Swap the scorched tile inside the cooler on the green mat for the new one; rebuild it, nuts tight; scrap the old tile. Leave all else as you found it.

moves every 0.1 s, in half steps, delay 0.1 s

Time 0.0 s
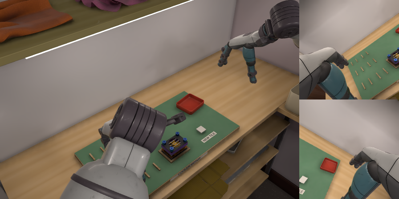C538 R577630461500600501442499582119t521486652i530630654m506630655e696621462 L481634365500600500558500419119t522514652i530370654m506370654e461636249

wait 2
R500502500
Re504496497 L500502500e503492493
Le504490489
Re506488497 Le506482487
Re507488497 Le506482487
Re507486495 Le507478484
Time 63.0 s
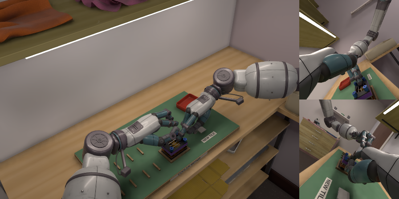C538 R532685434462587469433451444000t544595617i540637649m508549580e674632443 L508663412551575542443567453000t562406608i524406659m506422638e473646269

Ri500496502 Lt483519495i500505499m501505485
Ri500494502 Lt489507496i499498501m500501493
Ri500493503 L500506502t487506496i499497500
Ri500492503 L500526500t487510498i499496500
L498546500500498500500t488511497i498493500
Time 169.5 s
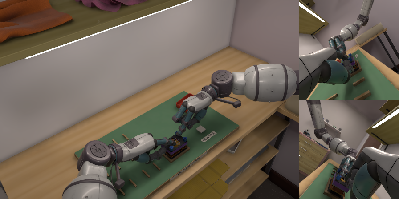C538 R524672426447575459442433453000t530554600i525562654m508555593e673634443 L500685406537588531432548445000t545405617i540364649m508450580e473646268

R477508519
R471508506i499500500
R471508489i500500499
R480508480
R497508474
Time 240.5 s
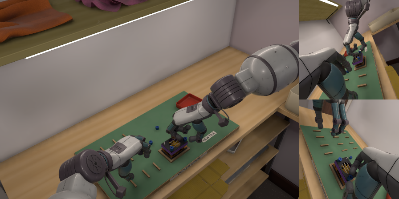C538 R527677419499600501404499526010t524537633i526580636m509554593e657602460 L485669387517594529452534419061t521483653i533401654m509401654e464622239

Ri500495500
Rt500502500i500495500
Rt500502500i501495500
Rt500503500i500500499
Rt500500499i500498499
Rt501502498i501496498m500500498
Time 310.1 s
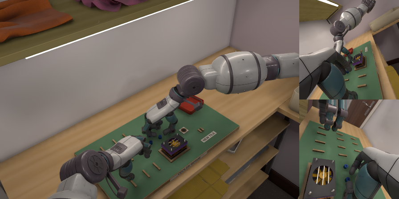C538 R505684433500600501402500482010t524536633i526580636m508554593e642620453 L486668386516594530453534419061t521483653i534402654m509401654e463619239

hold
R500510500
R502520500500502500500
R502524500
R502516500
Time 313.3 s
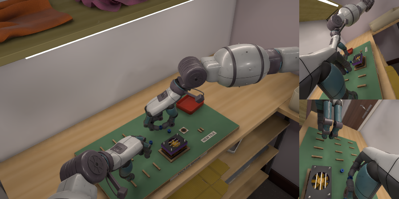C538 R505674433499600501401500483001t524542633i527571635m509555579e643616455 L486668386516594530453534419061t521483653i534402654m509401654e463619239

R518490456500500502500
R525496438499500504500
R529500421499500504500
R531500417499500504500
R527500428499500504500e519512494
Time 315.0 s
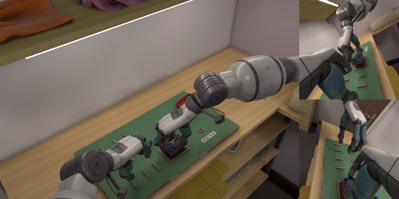C538 R514674409495600500402495483001t524542633i527571635m509555579e650622453 L486668386516594530453534419061t521483653i534402654m509401654e463619239

R500504500
R500504500
R500506500
hold
R500504500
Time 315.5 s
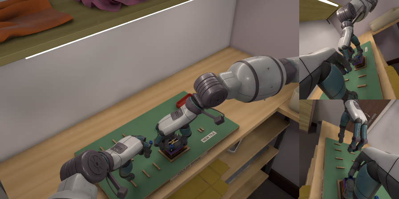C538 R514675409494600500402495483001t524542633i527571635m509555579e650622453 L486668386516594530453534419061t521483653i534402654m509401654e463619239

hold
hold
R500500498
R500498498
R500496500
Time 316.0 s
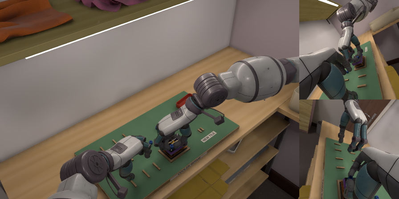C538 R514675409494600500402495483001t524542633i527571635m509555579e650622453 L486668386516594530453534419061t521483653i534402654m509401654e463619239

R500494500
R500494500
hold
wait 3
R500502500
hold
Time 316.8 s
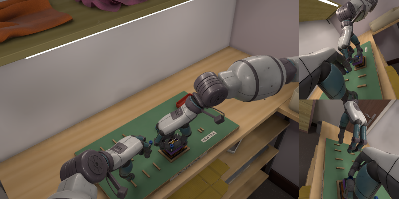C538 R514674409495600500402495483001t524542633i527571635m509555579e650622453 L486668386516594530453534419061t521483653i534402654m509401654e463619239

R500504500
R500504500
R500506500
hold
R500504500
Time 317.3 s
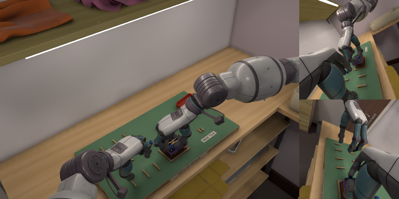C538 R514675409495600500402495483001t524542633i527571635m509555579e650622453 L486668386516594530453534419061t521483653i534402654m509401654e463619239

hold
hold
hold
R500502500
R500504500
R500506500
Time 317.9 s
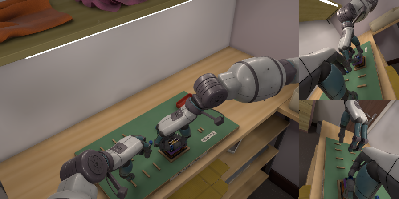C538 R514676409495600500402495483001t524542633i527571635m509555579e650622452 L486668386516594530453534419061t521483653i534402654m509401654e463619239

hold
R500504500
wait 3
Rt500502499i500498499
Rt499500500i500499500
Rt500499500i500501500
Rt500499500
Rt500499500i500501500
Rt500498500i500501500
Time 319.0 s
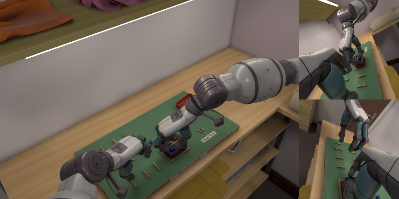C538 R514677409495600500402495483003t524541633i527572636m509555579e650623452 L486668386516594530453534419061t521483653i534402654m509401654e463619239

Rt500494500i499506499m500500501
Ri499509499m500499506
Rt500496500i499507500m500498509
Rt500500501m500499509
Rm500500507
Rt500501500i500499500m500501505
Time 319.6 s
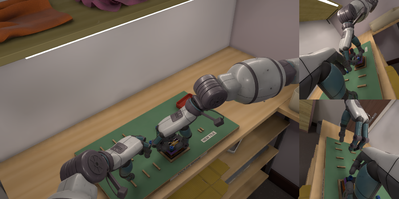C538 R514677409495600500402495483011t524535633i526580635m509554588e650623452 L486668386516594530453534419061t521483653i534402654m509401654e463619239

hold
hold
R500480502
R501462504
R499458515
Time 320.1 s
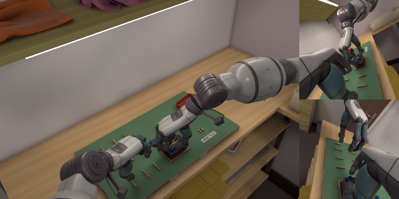C538 R514674409494600500402494483011t524536633i526580635m509554593e650623452 L486668386516594530453534419061t521483653i534402654m509401654e463619239

R499476525500500498500
R499490545
R498498564499498496500
R498500586501498496500e509470513
R498500596501500496500e507468513
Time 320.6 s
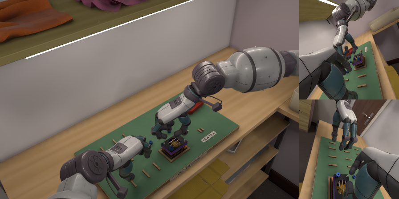C538 R513670419496600500402496482011t524536633i526580635m509554593e651618454 L486668386516594530453534419061t521483653i534402654m509401654e463619239

R500500592501502496500
R499502578
R499504557502500498500
R500512541
R498526523500500498500
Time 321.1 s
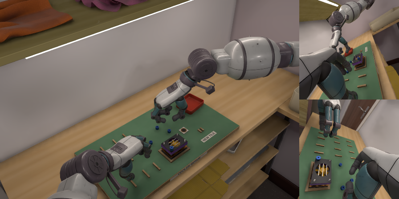C538 R513671439499600501401499483011t524536633i526580635m509554593e652613456 L486668386516594530453534419061t521483653i534402654m509401654e463619239

R500544510
R500560502
R500566500
R500546500
hold
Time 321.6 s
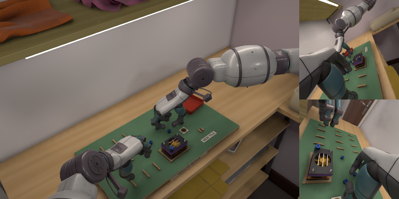C538 R513683441500600500401500483011t524536633i526580635m509555593e651617455 L486668386516594530453534419061t521483653i534402654m509401654e463619239

hold
hold
hold
R502512500e500496502
R504520499
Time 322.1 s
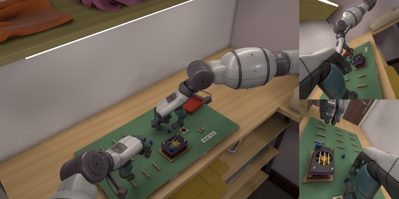C538 R513684441500600500401500483011t524536633i526580635m509554593e651618454 L486668386516594530453534419061t521483653i534402654m509401654e463619239

R504522501
R504516501
R502510500
hold
hold
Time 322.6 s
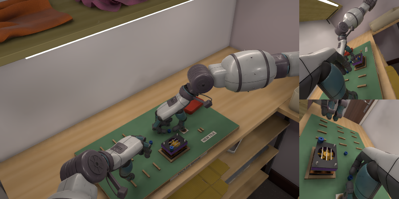C538 R514688441500600500401500483011t524536633i526580635m509554593e652619454 L486668386516594530453534419061t521483653i534402654m509401654e463619239

hold
Rt500501500i500498500
Rt500504500i500495500
hold
Ri500495500
Rt500503500i500495500
Ri500495500
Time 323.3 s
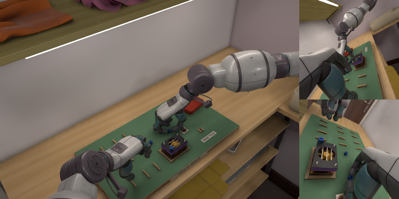C538 R514688441500600501401500483004t524540633i527574635m509554593e652619454 L486668386516594530453534419061t521483653i534402654m509401654e463619239

Rt500503500i500495500
Rt500500499i500499499
Rt501502498i501498498m500500498
Rt501503498i501497498m500499496
hold
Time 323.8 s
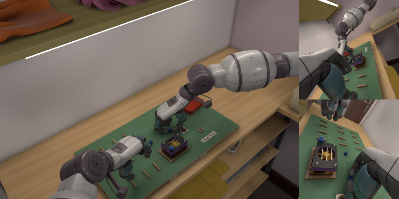C538 R514688441500600500401500483001t524541633i527571635m509555592e652619454 L486668386516594530453534419061t521483653i534402654m509401654e463619239

Rt500504499i500496499m500500496
Rm500500496
Rm500500496
Ri501496498m500500496
Rm500500496
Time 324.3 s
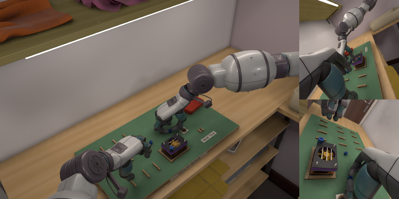C538 R514688441500600501401500483000t524542633i527571635m509554585e652619454 L486668386516594530453534419061t521483653i534402654m509401654e463619239

R500484500
R500452500m500500496
R500428502
R500426500
R503444493500498500500t501504499m500502499
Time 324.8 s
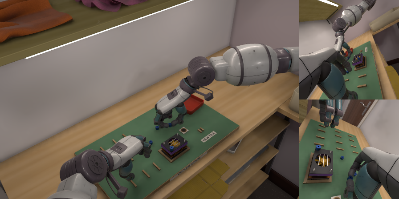C538 R514678441500600501401500483000t524542633i527570635m509554580e653616455 L486668386516594530453534419061t521483653i534402654m509401654e463619239

R507462484
R517480470500500502500
R528492454e528498499
R536498436499500504500e538502497
R540498425497500505500e542506494
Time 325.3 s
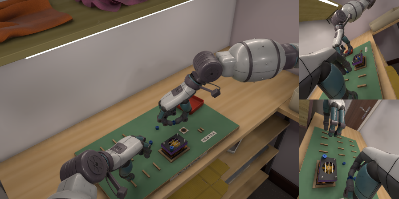C538 R518671434498600501402499483001t524542633i527571635m509556579e656613456 L486668386516594530453534419061t521483653i534402654m509401654e463619239

R541502429497500505500e539510492
R534502443499500504500
R521510463
R510516480
R504518491
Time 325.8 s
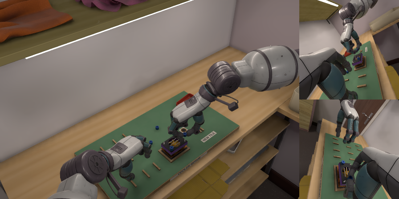C538 R526672420495600500402495483001t524542633i527571635m509556579e665615454 L486668386516594530453534419061t521483653i534402654m509401654e463619239

hold
hold
hold
hold
R498502502
hold
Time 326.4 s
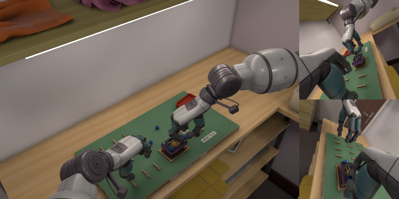C538 R526674419495600500402495483001t524542633i527571635m509556579e665616454 L486668386516594530453534419061t521483653i534402654m509401654e463619239

R498504502
hold
R500504500
R500504500
R500506500
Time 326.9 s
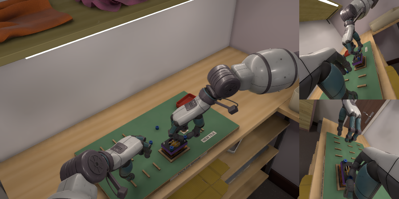C538 R526675419495600500402495483001t524542633i527571635m509556579e665617454 L486668386516594530453534419061t521483653i534402654m509401654e463619239

hold
hold
hold
R502502500
R500506500
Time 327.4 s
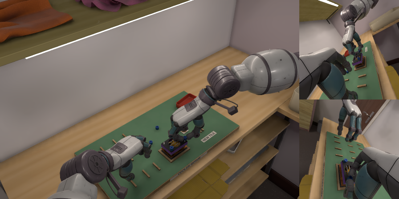C538 R526675419495600500402495483001t524542633i527571635m509556579e665617454 L486668386516594530453534419061t521483653i534402654m509401654e463619239

R500506500
R500506500
hold
hold
hold
Rt500502500i500498499
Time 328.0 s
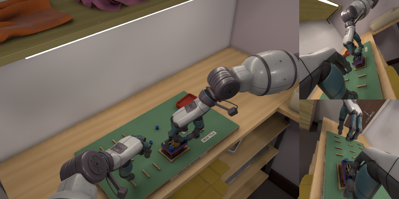C538 R526677419495600500402495483002t524542633i527571635m509556579e665617453 L486668386516594530453534419061t521483653i534402654m509401654e463619239

Rt500499500i500499500
Ri500501500
Rt500499500
Rt500499500i500501500
Rt500498500i500501500
Rt500494500i499506499m500500501
Ri499509499m500499506
Rt500497500m500498509
Rt500501500i499503500m500498509
Rt500501500m500500507
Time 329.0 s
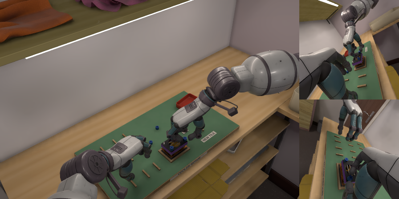C538 R526677420495600500402495483012t524535633i526580635m509555584e665617453 L486668386516594530453534419061t521483653i534402654m509401654e463619239

Rm500500505
hold
Rm500500502
hold
R500496500
R498480500
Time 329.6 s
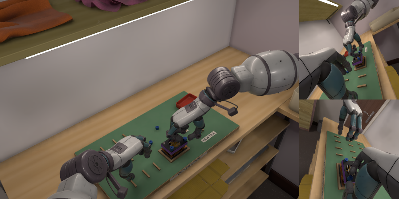C538 R526677419495600500402495483010t524536633i526580635m509554593e665617453 L486668386516594530453534419061t521483653i534402654m509401654e463619239

R496464501
R486462503
R474476505
R455490511500500498500
R438498514501500496500
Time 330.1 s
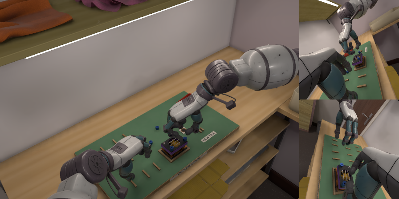C538 R523670420495600500402495483010t524536633i526580635m509554593e662616455 L486668386516594530453534419061t521483653i534402654m509401654e463619239

R418500518501500496500e413500505
R406500518501500496500e403496503
R410500520501500496500
R423500515
R445506513
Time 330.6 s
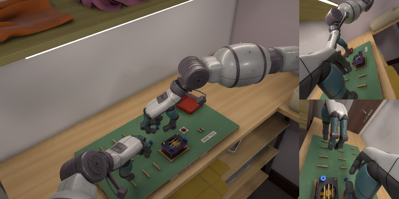C538 R502670425499600500402499482010t524536633i526580635m509554593e642616455 L486668386516594530453534419061t521483653i534402654m509401654e463619239

R463512507502500500500
R480528504
R492542502
R498560500
R500564500
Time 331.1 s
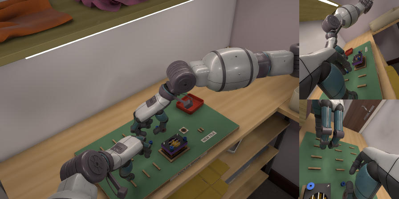C538 R496676426500600501402500482010t524536633i526580635m509554593e633618453 L486668386516594530453534419061t521483653i534402654m509401654e463619239

R502546500
hold
hold
hold
R500502500
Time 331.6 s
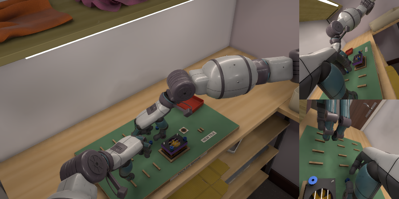C538 R496684426500600501402500482010t524536633i526580635m509554593e633622451 L486668386516594530453534419061t521483653i534402654m509401654e463619239

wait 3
R500500500
hold
hold
R502516502e500500500
R502530502
R504528501
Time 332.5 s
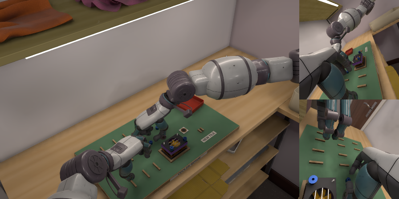C538 R496686426500600501402500482010t524536633i526580635m509554593e633622451 L486668386516594530453534419061t521483653i534402654m509401654e463619239

hold
R500500502i500500501
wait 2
Rt500503500i500497500
Rt500504500i500495500
hold
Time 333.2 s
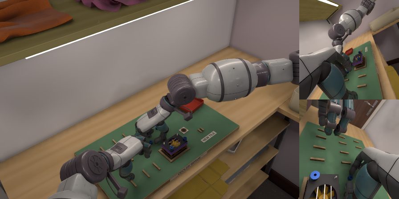C538 R496688426500600501402500482010t524537633i526580635m509554593e633623451 L486668386516594530453534419061t521483653i534402654m509401654e463619239

Rt500503500i501495500
Ri501495500
Rt500502500
Rt500503500i500496500
Rt500499500i499500500
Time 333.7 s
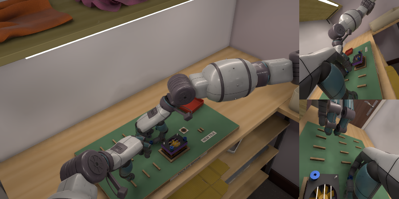C538 R496688426500600501402500482002t524541633i527573635m509554593e633624451 L486668386516594530453534419061t521483653i534402654m509401654e463619239

Rt500501499i500498499m500500498
Rt501503498i501497498m500499496
hold
Rt500504499i500496499m500500496
Rm500500496
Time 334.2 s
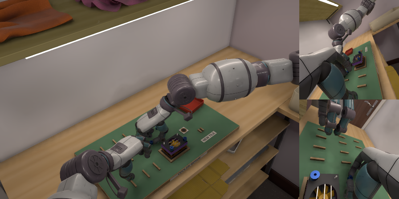C538 R496688426500600501402500482000t525542633i527571635m509554589e633624451 L486668386516594530453534419061t521483653i534402654m509401654e463619239

Rm500500496
Ri501496499m500500496
R500496500t501504499m500500496
R500468500
R500438500m500500496
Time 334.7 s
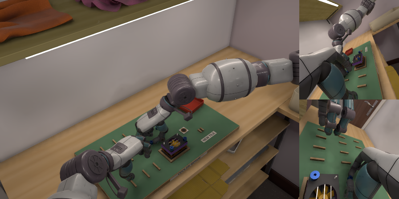C538 R496688426500600501402500482000t524542633i527571635m509554583e633623451 L486668386516594530453534419061t521483653i534402654m509401654e463619239

R498424500
R504436497
R509454492m500502499
R518472486498500502500e518486509
R533490471499500504500
